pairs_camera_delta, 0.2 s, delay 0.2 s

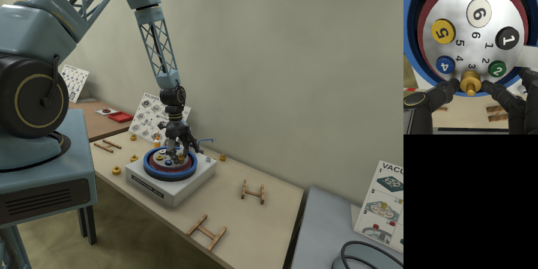R -98 100 909, 8 94 33, 51 -32 80, 37, tips 0 -32 175, 30 95 176, 0 29 178, -30 95 176. Base. Camera 630, 13 -90 -41

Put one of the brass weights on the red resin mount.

position x=+0 y=-2 z=-1 grip=+11 thumb thumb_x=+0 thumb_y=-7 thumb_z=+0 index index_x=+0 index_y=+15 index_z=-8 middle middle_x=+0 middle_y=+7 middle_z=+0 ring ring_x=+0 ring_y=+15 ring_z=-8 | base forward=+0 left=+0 turn_left=+0.0
